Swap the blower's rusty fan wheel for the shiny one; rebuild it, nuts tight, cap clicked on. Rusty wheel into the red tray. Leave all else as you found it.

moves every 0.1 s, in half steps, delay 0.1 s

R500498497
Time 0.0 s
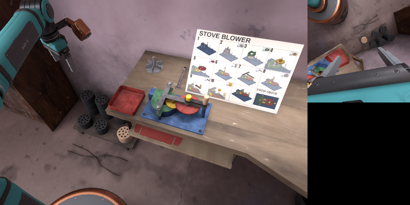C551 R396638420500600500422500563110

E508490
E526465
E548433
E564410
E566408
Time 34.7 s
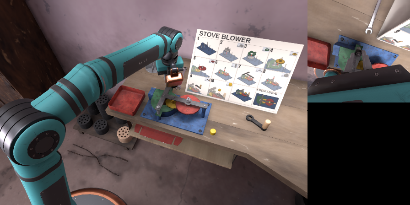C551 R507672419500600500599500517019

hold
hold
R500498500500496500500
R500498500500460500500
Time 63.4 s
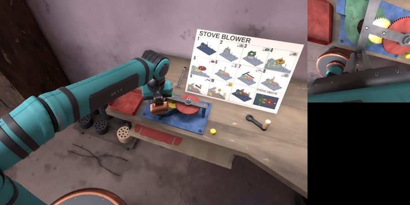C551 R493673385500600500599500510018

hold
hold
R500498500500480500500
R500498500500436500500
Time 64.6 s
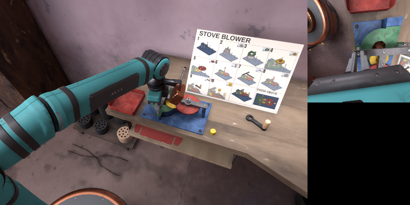C551 R493673385500600500504500600012

R500498498500346500500
R498498498500346500500
R499498497500348500500
R499498497500348500500
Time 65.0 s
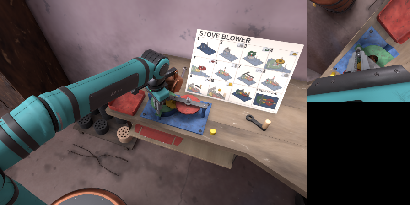C551 R493673385500600500430500571012

R500498497500348500500
R499498498500346500500
R499498498500346500500
R500498498500346500500
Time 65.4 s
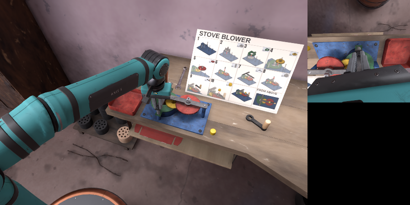C551 R493673385500600500400500498012

R500498498500348500500
R500498498500348500500
R501498498500348500500
R500498497500346500500
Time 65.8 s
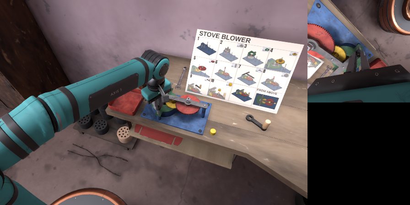C551 R493673385500600500432500426012

R500498497500346500500
R501498497500346500500
R501498497500350500500
R502498498500358500500
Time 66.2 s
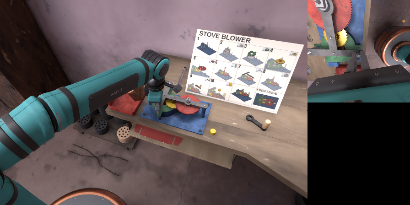C551 R493673385500600500507500400012

R500498498500378498500
R501498498501418498500
R501498498501456498510
R501498498498482499508
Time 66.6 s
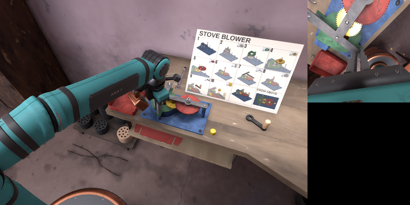C551 R493673385500600500555501417012

hold
hold
R498496499500514500500
R498496499501554498500
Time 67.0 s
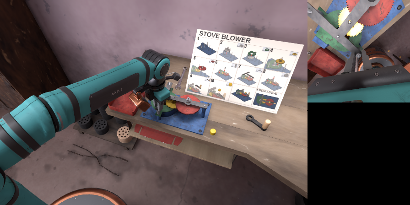C551 R493673385500600500558500419020

R498498499501598498500
R498498499500630500500
R498498499500646500500
R498498500500650500500
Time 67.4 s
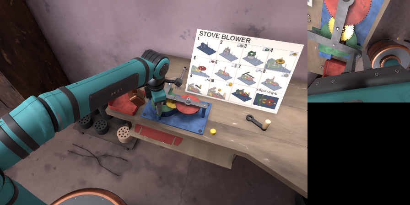C551 R493673385500600500505500400020

R498498498500652500500
R500498498502654500500
R499498498502654499500
R499498498502654499500
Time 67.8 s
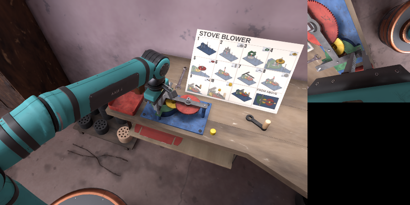C551 R493673385500600500431500428020

R499498499500652500500
R498498499500652500500
R498496499500652500500
R498496500500654500500
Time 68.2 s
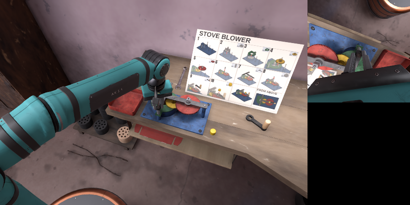C551 R493673385500600500400500500020

R498496498500654500500
R500498498500654498500
R499498498499652498500
R499498498499652498500
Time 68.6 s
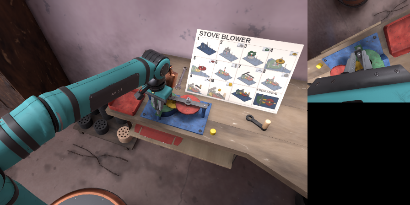C551 R493673385500600500432500573020

R499498499500652500500
R498498499500654500500
R498498499500654500500
R498498500500654500500
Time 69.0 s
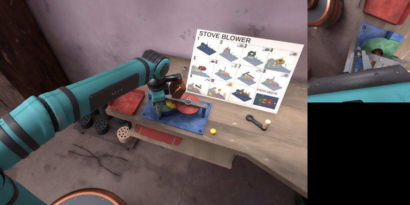C551 R493673385500600500506500600020

R498498500500652500500
R499498498500652500500
R499498498500650500500
R499498498500644500500
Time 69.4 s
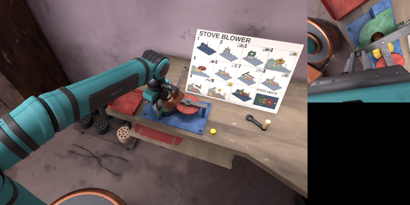C551 R493673385500600501569500572020

R498498499498628499500
R498498499498592499500
hold
hold
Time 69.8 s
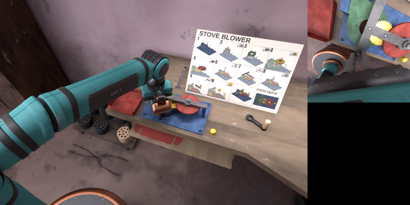C551 R493673385501600500599500513020

hold
hold
hold
R500496498500500500480
hold
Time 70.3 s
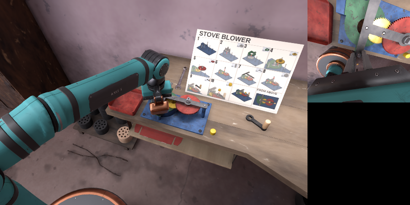C551 R493673385500600500599500511020

hold
hold
R500498500502492500500
R500496500502456500500
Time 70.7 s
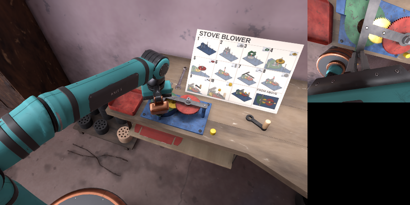C551 R493673385500600500599500511012

R500496500500412500500
R500496500500374500500
R500496500500356500500
R500496500500348500500
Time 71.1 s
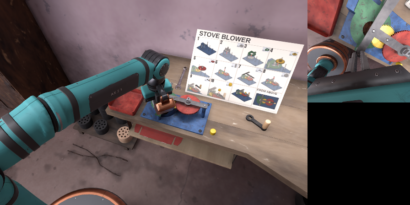C551 R493673385500600500586500552012

R498496499500346500500
R499496499500346500500
R499496498500348500500
R499496498502348499500
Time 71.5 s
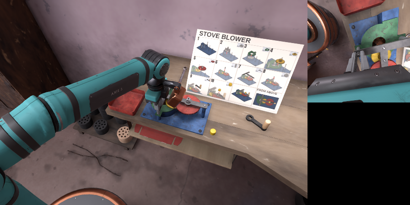C551 R493673385500600499521500598012

R500496498502348500500
R498496498502346500500
R499496498500346500500
R499496497500346500500
